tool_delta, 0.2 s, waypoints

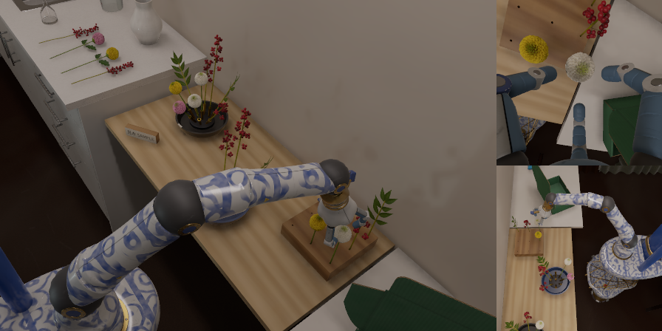R 290 874 646, 30 94 18, 51 0 -86, 62, tips 0 -39 141, 34 19 141, -34 20 141. Base. Camera 1911, 4 72 70, 100 -6 0

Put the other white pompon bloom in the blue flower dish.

R502500542500501500499t500499500i501501500m500500500 B500500500
